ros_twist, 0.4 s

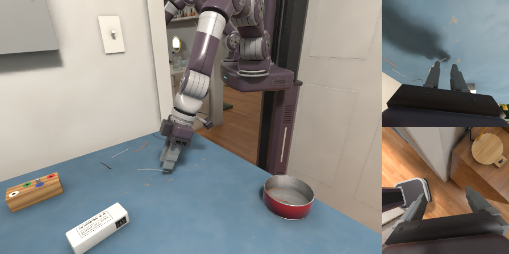R 513 -73 940, 5 42 -91, 100 -8 2, 94. L 415 571 819, 40 10 -91, -27 96 -1, 28. Base. Camera 355 1081 1148, -2 -91 -41, -100 5 -5

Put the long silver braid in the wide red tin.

right_twist: {linear: {x: 0.000, y: 0.000, z: 0.000}, angular: {x: 0.00, y: 0.00, z: 0.00}}
right_gripper: {position: 0.094}
left_twist: {linear: {x: 0.003, y: 0.000, z: -0.044}, angular: {x: -0.01, y: -0.01, z: 0.02}}
left_gripper: {position: 0.023}
cmd_vel: {linear: {x: 0.000, y: 0.000}, angular: {z: 0.000}}
